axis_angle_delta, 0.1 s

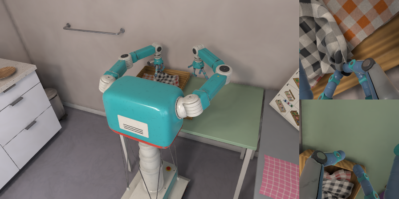R 574 -137 157, 13 3 -99, -89 44 -10, 22, tips 0 -18 123, 96 0 109, 0 18 123, -96 0 109. L 635 219 79, 5 1 -100, -22 98 -1, 0, tips 0 -4 115, 99 0 106, 0 -17 119, -21 0 123. Base. Camera -823 -566 1095, 66 41 -62, 47 -88 -9

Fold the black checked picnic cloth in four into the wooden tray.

right position: 0.0 0.0 0.0; gripper: 2.2; index: 0.0 0.0 0.0; middle: 0.0 0.0 0.0; ring: 0.0 0.0 0.0
left position: -0.3 -1.0 0.9; rotation: -0.86 0.47 0.18 0.3; thumb: 0.0 -0.9 -0.8; index: -0.1 0.0 0.1; middle: 0.0 1.0 -0.5; ring: 0.0 0.0 0.0
base: 0.0 0.0 0.0
